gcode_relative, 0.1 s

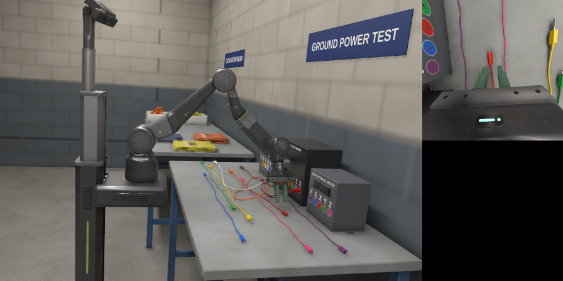R 637 -217 895, 3 -34 -94, -100 -7 0, 22. Base. Camera 84 -1546 1370, 18 97 -17, 98 -17 7

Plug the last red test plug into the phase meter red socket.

G91 G1 X0.0 Y-0.8 Z-0.9 A-0.1 B0.1 C-0.1 S21.5
